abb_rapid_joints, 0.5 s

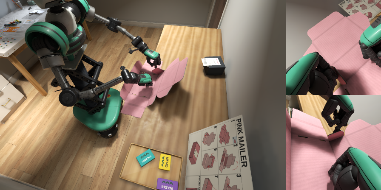R joints 25 38 -22 101 52 -56 -13, 548 -182 816, 14 10 -99, 80 58 17, 0, tips 21 45 80, 17 46 124, 6 44 74, -10 40 66, -22 39 60. L joints 57 21 -64 87 25 -40 37, 607 -68 866, 29 -27 -92, -79 47 -39, 0, tips 21 -44 80, 17 -48 125, 6 -44 74, -10 -40 66, -22 -39 60. Torso joints 242. Base. Camera 616 -870 1591, -9 61 -79, 100 7 -6
T_ROB_R: MoveAbsJ [25.0,38.1,-22.1,101.2,52.0,-56.0,-13.3], vmax, fine, tool0;
T_ROB_R: g_MoveTo 0.0;
T_ROB_R: Set_thumb [20.9,44.7,80.2];
T_ROB_R: Set_index [17.5,46.2,123.9];
T_ROB_R: Set_middle [6.1,43.8,74.1];
T_ROB_R: Set_ring [-9.8,40.0,66.1];
T_ROB_R: Set_little [-21.9,38.6,59.5];
T_ROB_L: MoveAbsJ [56.9,21.0,-63.5,86.8,25.3,-40.2,36.6], vmax, fine, tool0;
T_ROB_L: g_MoveTo 0.0;
T_ROB_L: Set_thumb [21.3,-44.0,80.2];
T_ROB_L: Set_index [17.1,-48.5,124.7];
T_ROB_L: Set_middle [6.1,-43.7,74.2];
T_ROB_L: Set_ring [-10.2,-40.4,65.9];
T_ROB_L: Set_little [-22.2,-38.9,59.6];
Set_torso [242.2];
Set_base [0.0,0.0,0.0];

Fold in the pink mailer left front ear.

T_ROB_R: MoveAbsJ [24.7,37.7,-22.9,99.7,51.7,-55.7,-13.9], vmax, fine, tool0;
T_ROB_R: Set_thumb [20.9,44.8,80.3];
T_ROB_R: Set_index [17.0,47.9,124.1];
T_ROB_R: Set_ring [-10.2,40.6,65.7];
T_ROB_R: Set_little [-21.8,38.6,59.5];
T_ROB_L: MoveAbsJ [59.6,26.4,-62.4,87.3,41.6,-41.7,30.8], vmax, fine, tool0;
T_ROB_L: Set_thumb [21.5,-43.7,80.2];
T_ROB_L: Set_index [16.9,-47.2,124.9];
T_ROB_L: Set_middle [5.6,-43.8,74.9];
T_ROB_L: Set_ring [-10.1,-40.4,65.8];
T_ROB_L: Set_little [-22.0,-39.1,59.4];
Set_base [-0.1,0.1,0.0];
